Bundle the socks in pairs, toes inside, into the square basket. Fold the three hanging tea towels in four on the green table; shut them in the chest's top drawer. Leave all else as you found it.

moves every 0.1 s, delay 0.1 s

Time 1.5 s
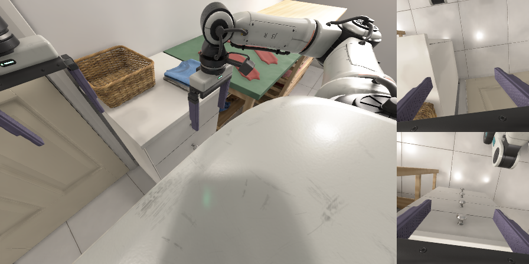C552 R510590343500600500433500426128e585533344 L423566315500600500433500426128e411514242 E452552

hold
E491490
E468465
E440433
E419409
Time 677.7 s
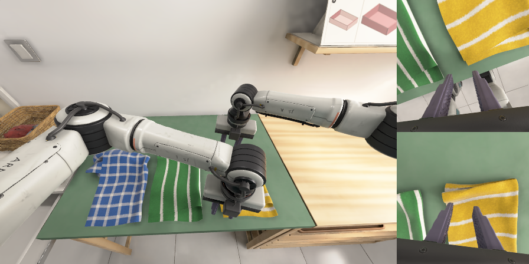C545 R531620347497600506598504478040e591543301 L518620289496600501597504478040e447546305 E500545

B500500547
B500500542
R501500500 B500500536
B500500531
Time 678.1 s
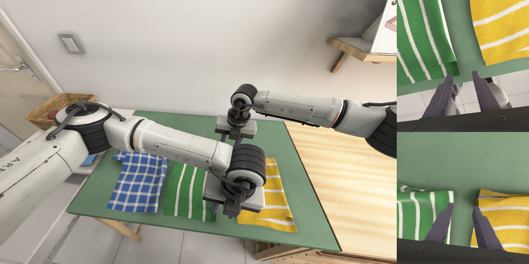C545 R531620347497600506598504478040e592543300 L518620289496600501597504478040e447546306 E500545

B500500525
B500500519
L501500500 B500500513
R501500500 B500500507
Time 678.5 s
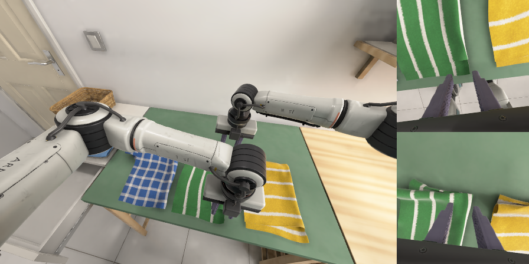C545 R531620347497600506598504478040e593543299 L519620289496600501597504478040e448546306 E500545

hold
hold
hold
hold
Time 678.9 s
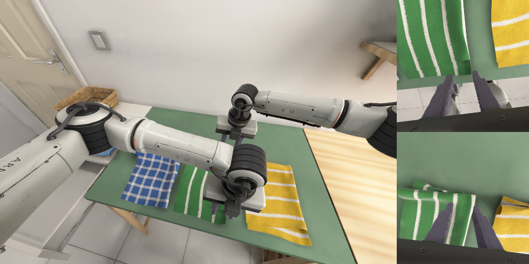C545 R532620347497600506598504478040e593543299 L519620289496600501597504478040e449546306 E500545

R503507499499500500503 L501508501500500499503
R507514497499501500506 L502517501499501499506
R509517497 L501520501499501499500
R507515497499501500500 L502518501500501498500
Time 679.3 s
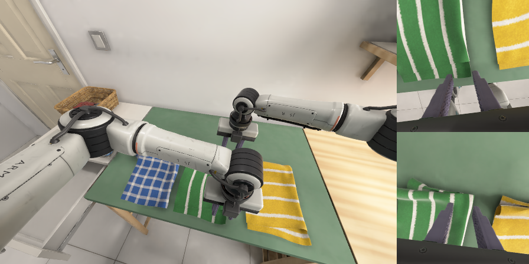C545 R534625346497600505597504478046e595545297 L519626289497600500597503477046e448549306 E500545

R504509498 L501511501
hold
hold
hold
hold
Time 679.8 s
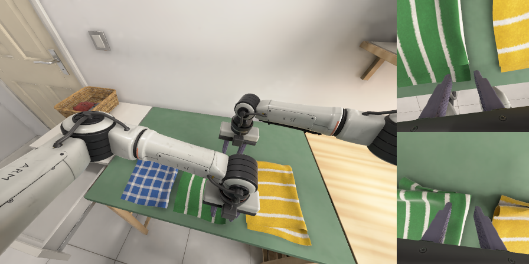C545 R535627346497600504597504477046e595546297 L519628290498600501597502477046e448551306 E500545

hold
R500506500 L500505500
R500511500 L500510500
R500514500500500501500 L500512500
R500513500 L500511499
R500513500 L500511499
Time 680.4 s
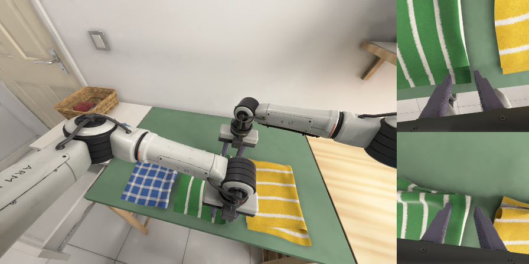C545 R535632346496600504597505477046e595549297 L519633290498600501597502477046e448553305 E500545

R500512501 L500510500
R500508500 L500506500
L500502500
hold
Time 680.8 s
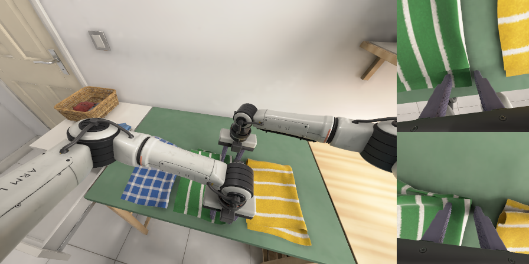C545 R535636346496600504597505477046e594550297 L519636290498600501597502477046e448555305 E500545

R500500500
hold
R500501500 L500501500
R500502500
R500503500 L500501500
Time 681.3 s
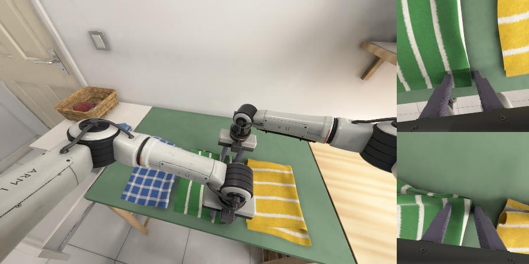C545 R535636346496600505597505477046e594551297 L519636290498600501597502477046e448555305 E500545

R500504500 L500501500
R500504500
L500502501
hold
R500503500 L500501500
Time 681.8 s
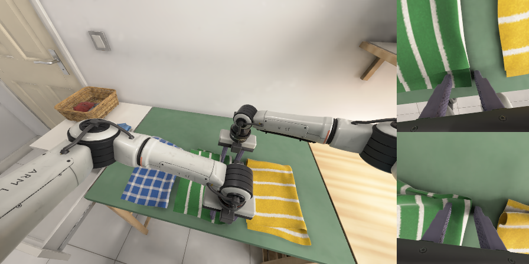C545 R535637346496600505597505477046e594551297 L519637290498600501597502477046e448555305 E500545

hold
L500502500
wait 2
R500503500500500499494 L500502500499500500493
R499503500 L499502501
R498503501499501499487 L498502501499501499487
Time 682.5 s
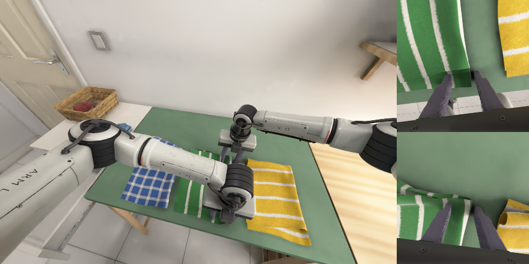C545 R535637346496600505597505477046e594551297 L519637290498600500597502477046e449555305 E500545

L497502501
R499503500500500499490 L498502500499500499490
R499503500 L498502500
R499504500500500499492 L499502500500500500493
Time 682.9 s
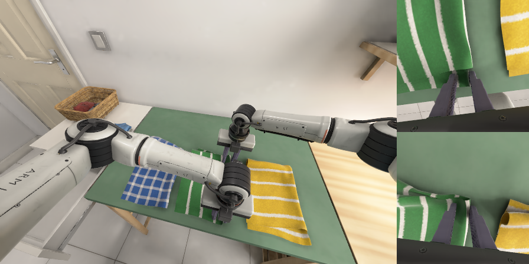C545 R534636346497600505597505477027e593551297 L518637290498600500597502476027e447555305 E500545

R498503500 L498502501
R498504500499500500493 L497502501499500500492
R498504500 L496503501
R497503499499500500492 L496503501500499500494
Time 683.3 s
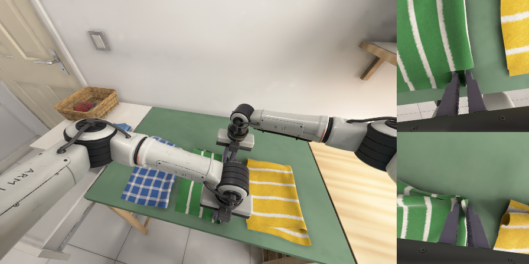C545 R534636347497600505597504477015e592551298 L518637290499600500597501476014e446555305 E500545

R497503500 L495503501
R496504500500500500494 L494504503500500501500
R496503500500500500494 L494504503
R496503500500500501494 L494503502
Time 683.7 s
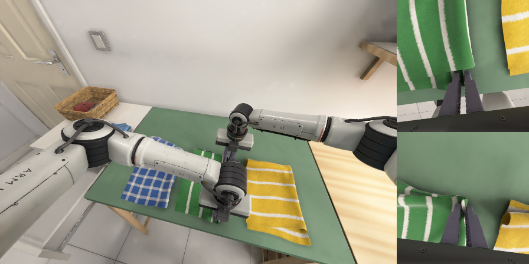C545 R533636347498600504597503476011e591551298 L517636290499600500597500476009e445555305 E500545

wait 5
L497504501
hold
hold
R495494500 L497494501500499502500
R492484501501500501500 L497484501501499503500
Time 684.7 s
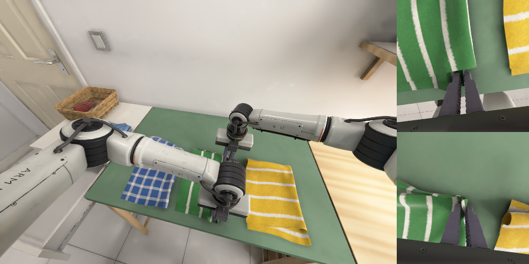C545 R533636347497600504597504476010e591550298 L516636290499600500597501476008e445554305 E500545

R492477502503500501495 L499477500501499503495
R494474501503500500495 L500473500501500503500
R495472501502500499495 L499472500501500501500
R494471502502500498500 L498471501502500499500
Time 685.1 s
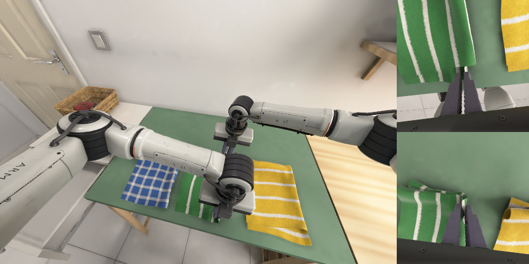C545 R530625347497600508597505477004e592545299 L516625290495600502597505477004e446548306 E500545

R494471502502500498500 L495472502502500498500
R496482501 L496482501
R499495501500500499500
R500501500500500499490
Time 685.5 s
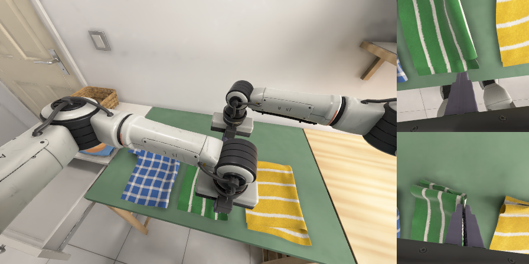C545 R528616348499599511597503477004e591541300 L515616291497600504597503477000e444544307 E500545

R500500500500500500500 L500501500500500500500
hold
R500500500 L500500500
R500502500 L501501500500500500512
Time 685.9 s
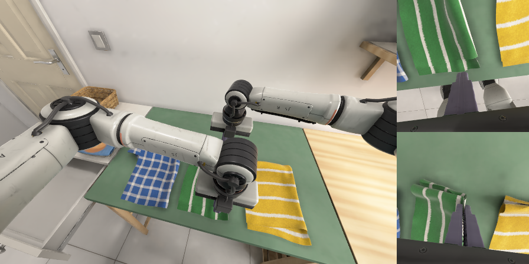C545 R528616348499599510597503477004e591541300 L515616291497600504597504477000e444544307 E500545

R503508499499500500500 L502505500
R506515499498500500500 L503510499499500499523
R507518499498500501500 L504512499498500499500
R507517499 L504511499498500499511
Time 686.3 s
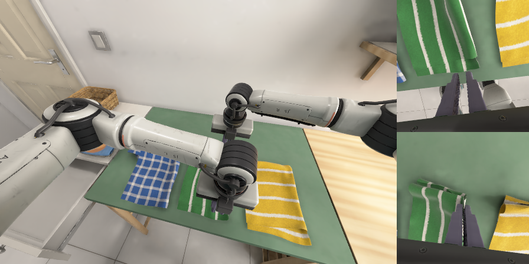C545 R529620347499600508597503477004e592544299 L516619291498600503597503477023e444546307 E500545

R507517498498500501500 L505511498499500498500
R506516498498500501500 L505511498499500498512
R506517499498500501500 L504511500
R506515499 L504510500499500499500
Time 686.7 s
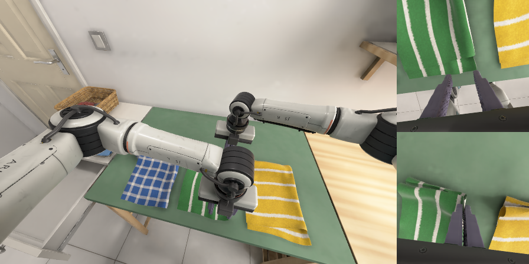C545 R532628346497600506597504477004e593548298 L518624290500600501597500477046e445549306 E500545

R504509499 L503506499
hold
hold
R500500500499500500500 L500501501500500500503
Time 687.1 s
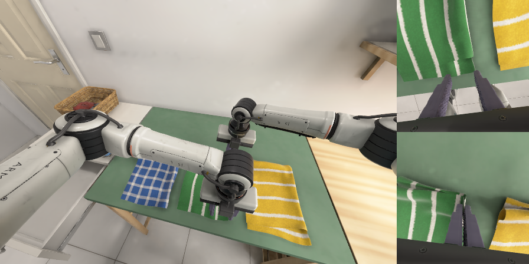C545 R533631346497600505597504477004e594549298 L519626290501600500597499477046e445550306 E500545

L503504506500500501500
L507507511501500502506
L509508513501501502500
L508508513
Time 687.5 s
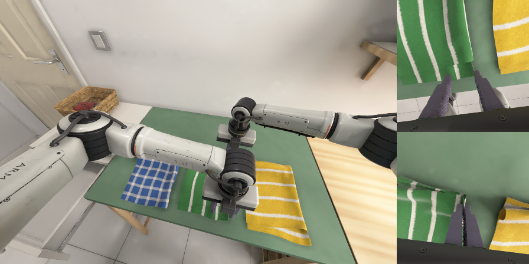C545 R533631346497600504597504476004e593549298 L521628293499600500597501477050e449551305 E500545

L504509508500500501500
L501509502
L501509500
L500509500
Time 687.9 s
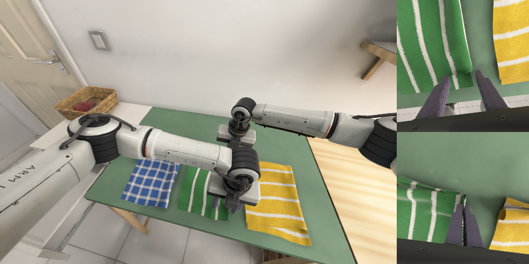C545 R533631346497600504597504477004e593549298 L522632296497600500597503476052e451553305 E500545

L500510500
L500509500
L500505500
hold
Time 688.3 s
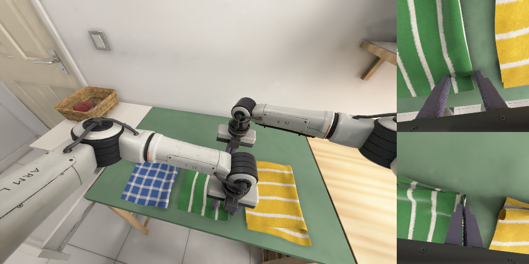C545 R533631346497600504597504477004e593549298 L522636296497600500597503476052e451554304 E500545

hold
hold
L500501500
hold
L500502500
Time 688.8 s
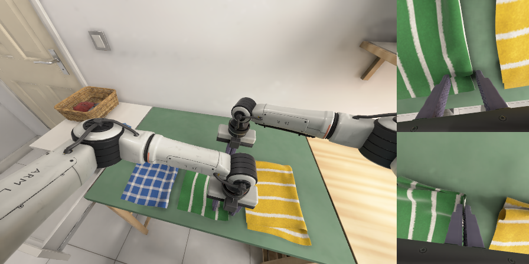C545 R533631346497600504597504476004e593549298 L522636296497600500597503476052e451555304 E500545

hold
hold
L500502500
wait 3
L500502500
hold
hold
L499502500500500499493
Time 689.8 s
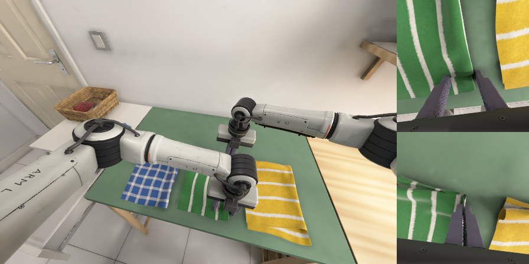C545 R533631346497600504597504476004e593549298 L522636296497600501597503476052e451555304 E500545

L498502501
L497502501500500499487
L496502501
L497502500499500500492
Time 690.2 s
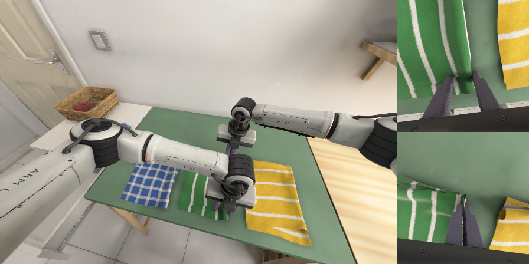C545 R533631346497600504597504477004e593549298 L521636296498600501597502476040e449555305 E500545

L497502500
L497503500500500500494
L496503500
L496503500499500500493
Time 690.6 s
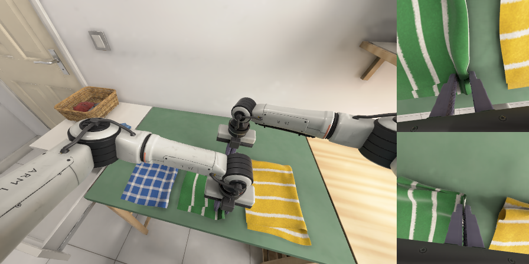C545 R533631346497600504597504477004e593549298 L521636297498600501597502476026e449554305 E500545

L495503501
L496503501499500500493
L495503501
L495503501500500500494
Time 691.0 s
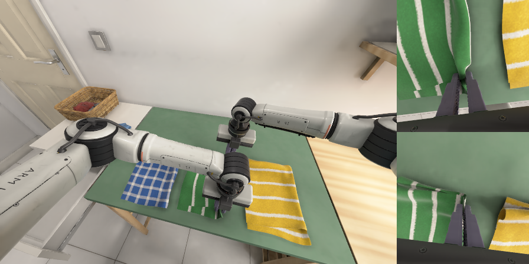C545 R533631346497600504597504477004e593549298 L519636297498600501597502476013e447554305 E500545

L495503501
hold
L496502500
L496503500
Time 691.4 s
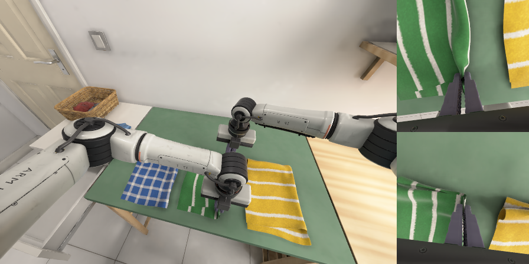C545 R533631346497600504597504477004e593549298 L519636297499600501597501476007e446554305 E500545

hold
hold
hold
hold
hold
L497504500
hold
hold
hold
hold
hold
L497503500
hold
hold
L497504500
hold
hold
hold
hold
hold
L497503500
hold
hold
L497504500
hold
hold
hold
hold
hold
L497503500
hold
L497504500
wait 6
L497503500
hold
L497504500
hold
hold
hold
hold
hold
L497503500
hold
L497504500
hold
hold
hold
hold
L498500500
L497499500499499503500
L498499500499499503495
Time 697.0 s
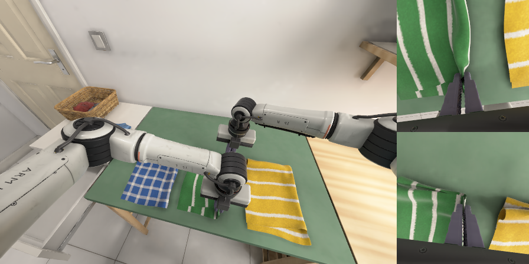C545 R533631346497600504597504477004e593549298 L518636297498600501597502476006e446554305 E500545

L499499500
hold
hold
hold
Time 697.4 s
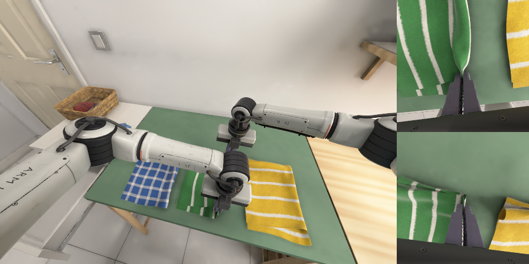C545 R533631346497600504597504477004e593549298 L518636297496600500597504477004e447554305 E500545

hold
hold
R497493501501500500500 L501491500
R494485502503500499500 L503483499
R494481502503500499500 L503479499501501500500
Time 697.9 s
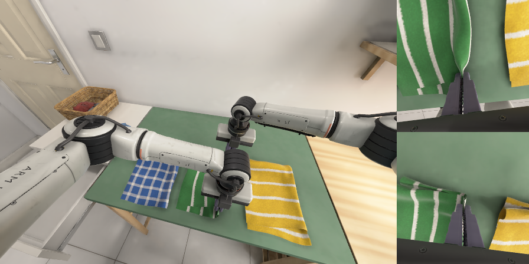C545 R532628347497600506597504477004e593547298 L518632297496600500597504477003e447552305 E500545

R494481501502499499500 L502477499
R494479501502500499500 L501476500501500499500
R495477501502500498500 L499475500501500499500
R495475501502500498500 L497474501501500499500
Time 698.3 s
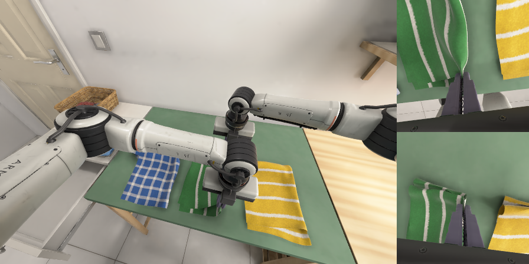C545 R530618347499599510597503477004e592543299 L519621297498600502597503476003e446546307 E500545

R495475501501500498500 L495473501502500499500
R495475501502500498500 L494473502502500498500
R494475501502500498500 L492473502502500498500
R494475501 L492473502502500498500
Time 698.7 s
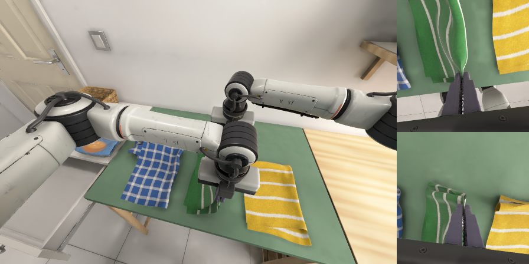C545 R527607348502599513597501477004e590537300 L516609297501600505597501477003e442540308 E500545

R494474502501500499500 L493472502502500499500
R494475502502500499500 L493473501502500500500
R494476501 L493473501502500500500
R494476501501500500500 L493474502502500500500
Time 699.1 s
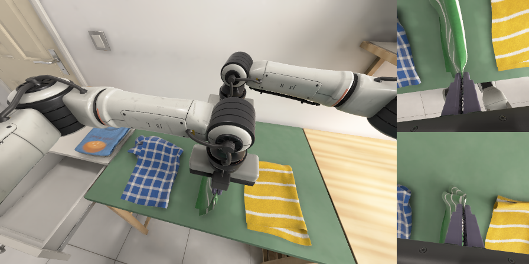C545 R525595348503599515597500477004e588532301 L513597298502600509597500477003e438533308 E500545

R494477502501500500500 L493475501502500499500
R494478502 L494477501502500499500
R494479501501500500500 L494478501502500500500
R494481501 L494479502
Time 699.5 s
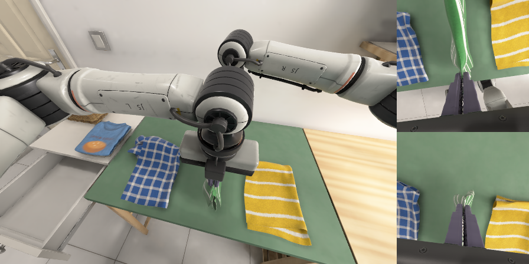C545 R522585349503599516597501477004e585527302 L510586299503599512597500477003e435527307 E500545

R495484501501500499500 L495482501501500500500
R497490501 L497490501501500500500
hold
hold
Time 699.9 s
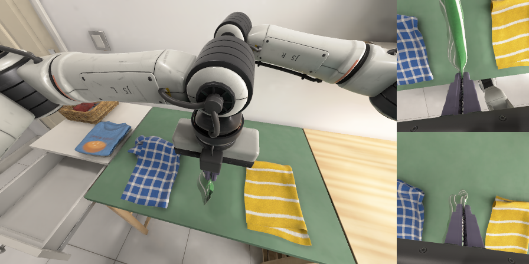C545 R521581349504598517597500477004e583524302 L508581299503599513597500477003e434525307 E500545

L500500500
hold
R500500500500501500500 L499499501500501500500
R502501501500504501500 L495500504501504500500
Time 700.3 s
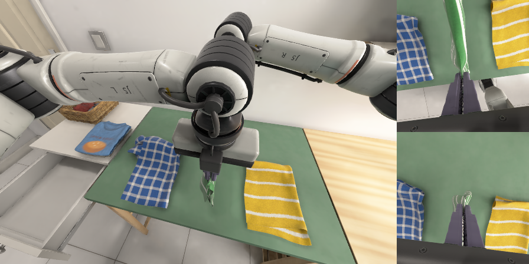C545 R521581349504598517597500476004e583524302 L508581299503599513597500476003e434525307 E500545

R504501503501507501500 L490500506501507501500
R505500503501509501500 L487500507500510501500
R505500502500510502500 L487500508500510501500
R504500503500511502500 L487500509501510502500
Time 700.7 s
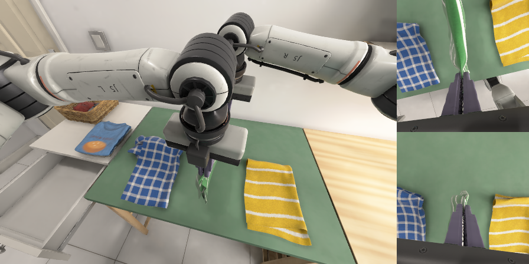C545 R523581350504598517593503464004e585525302 L503581303504599514593501463003e427525306 E500545

R504501502501511501500 L487500510501511502500
R504501501501511501500 L486501510501511502500
R504500501501512502500 L486501511501512502500
R504500501501512502500 L486500512501512502500
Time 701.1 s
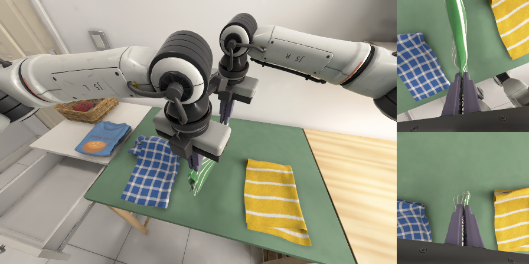C545 R524581351505598518585505448004e586525302 L497581307503599515585505448003e421526305 E500545

R504501500500512502500 L486500513501512501500
R504501499500513502500 L485500513501512502500
R504500499501513502500 L485500514501513502500
R503500499501513502500 L486500515501513502500
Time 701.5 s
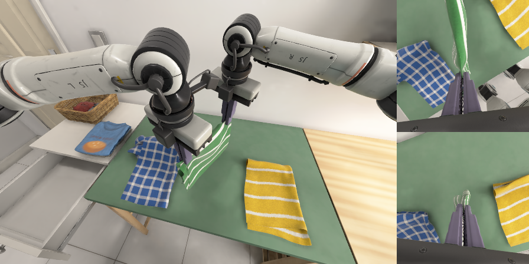C545 R526582351505598518573509433004e587525301 L491581313504599515573507432003e414528303 E500545

R503500498500513502500 L486500516501513502500
R503500498500513501500e501496499 L486500517501513502500
R502500498501513501500 L487500517501513502500
R500500498501513502500 L488500517501514502500
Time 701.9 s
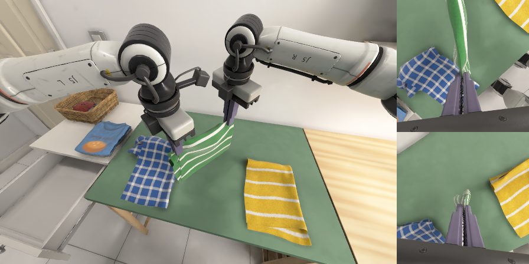C545 R527581350506598518558511419004e588524301 L485581321504599515558510419003e409529301 E500545

R500501498500514502500 L488501517502514502500
R500501497500514502500 L488501517502513501500
R499500496501513502500 L489500518501513501500
R498500496501513502500 L490499519501513502500
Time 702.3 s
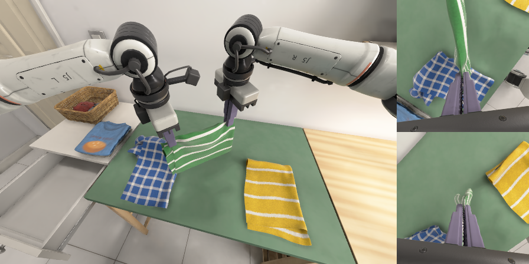C545 R527582349506598517540514409004e588525301 L480581329506599516540513409003e404530299 E500545

R498501496500513502500 L491500519501513502500
R498501495500513502500 L491500518501513502500
R498500495501513502500 L491500518501513502500
R498500495501513502500 L492500518502513502500
